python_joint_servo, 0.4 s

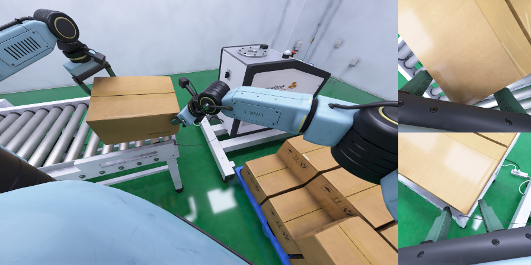R joints 89 -13 -98 72 -94 35 -3, 407 302 719, 11 72 -69, 99 -4 12, 49. L joints 90 94 -76 91 87 -92 83, 354 621 786, 19 7 -98, -98 7 -18, 97. Torso joints 17. Head 29 46. Camera 93 40 1050, 61 33 -72, 48 -88 0
right.servo_j([1.546, -0.220, -1.715, 1.264, -1.641, 0.617, -0.050])
right.gripper.move(0.049)
left.servo_j([1.566, 1.640, -1.331, 1.594, 1.517, -1.614, 1.453])
left.gripper.move(0.097)
torso.move(0.017)
head.move(0.500, 0.800)

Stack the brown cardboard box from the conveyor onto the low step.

right.servo_j([1.683, -0.150, -1.680, 1.369, -1.551, 0.816, 0.007])
right.gripper.move(0.044)
left.servo_j([1.511, 1.582, -1.371, 1.551, 1.749, -1.529, 1.441])
left.gripper.move(0.090)
head.move(0.499, 0.802)
